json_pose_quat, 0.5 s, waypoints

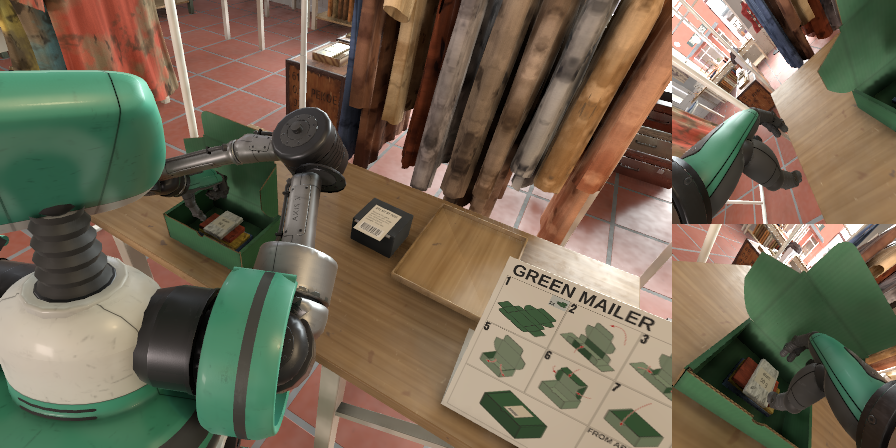R 511 36 117, 17 -19 -97, 94 -28 22, 60, tips 15 11 124, 23 86 125, 6 85 125, -10 40 66, -21 39 60. L 637 294 173, 12 -6 -99, -86 50 -13, 65, tips 15 -7 124, 24 -87 125, 6 -87 125, -9 -40 66, -22 -39 60. Base. Camera -175 -291 714, 75 3 -66, 11 -99 7
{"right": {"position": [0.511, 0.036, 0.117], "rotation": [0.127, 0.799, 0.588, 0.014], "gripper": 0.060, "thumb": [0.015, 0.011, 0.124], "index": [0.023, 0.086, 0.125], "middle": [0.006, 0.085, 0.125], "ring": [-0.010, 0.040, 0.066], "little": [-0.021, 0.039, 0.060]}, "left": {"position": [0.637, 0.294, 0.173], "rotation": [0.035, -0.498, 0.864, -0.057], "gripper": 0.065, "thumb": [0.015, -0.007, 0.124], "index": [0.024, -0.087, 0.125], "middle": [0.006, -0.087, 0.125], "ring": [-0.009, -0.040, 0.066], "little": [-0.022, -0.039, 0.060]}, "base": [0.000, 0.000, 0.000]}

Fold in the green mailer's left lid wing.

{"right": {"position": [0.489, 0.058, 0.128], "rotation": [0.185, 0.713, 0.646, 0.201], "gripper": 0.049, "thumb": [0.015, 0.015, 0.124], "index": [0.023, 0.079, 0.125], "middle": [0.006, 0.079, 0.125]}, "left": {"position": [0.639, 0.295, 0.174], "rotation": [0.038, -0.499, 0.864, -0.057], "gripper": 0.066, "little": [-0.021, -0.040, 0.060]}}
